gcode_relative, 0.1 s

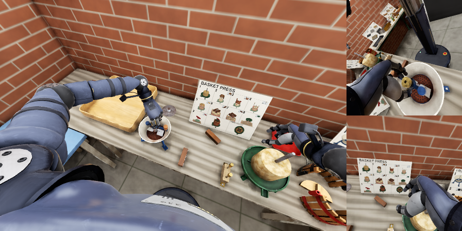R 450 -269 1099, 18 47 -87, 93 -37 0, 27, tips 15 18 125, 15 76 125, 6 44 74, -10 40 66, -21 39 60. L 453 237 958, 0 -1 -100, 64 77 0, 38, tips 15 -20 124, 24 -73 126, 6 -73 125, -10 -40 66, -21 -39 60. Base. Head 17 55. Camera 120 21 1568, 55 17 -82, 29 -96 0

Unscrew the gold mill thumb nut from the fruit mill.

T1 G91 G1 X0.0 Y0.0 Z0.0 A0.0 B0.0 C0.0 S27.2
T2 G91 G1 X0.0 Y0.0 Z0.0 A-0.1 B0.1 C-11.4 S37.7
